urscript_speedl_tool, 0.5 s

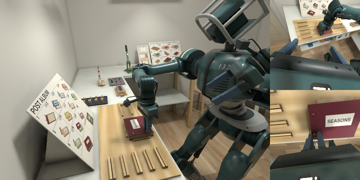R 37 421 613, 0 100 0, -37 0 93, 16. L 239 204 478, -72 66 23, 27 -4 96, 110. Base. Camera 1269, -2 36 93, 100 4 0

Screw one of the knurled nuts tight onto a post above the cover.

speedl(in_tool([0.000, 0.000, 0.001, 0.01, 0.00, 2.23]), a=5) # right
rq_move(255) # right
speedl(in_tool([0.000, 0.000, 0.000, 0.00, 0.00, 0.00]), a=5) # left
rq_move(0) # left
set_base([0.000, 0.000, 0.000])
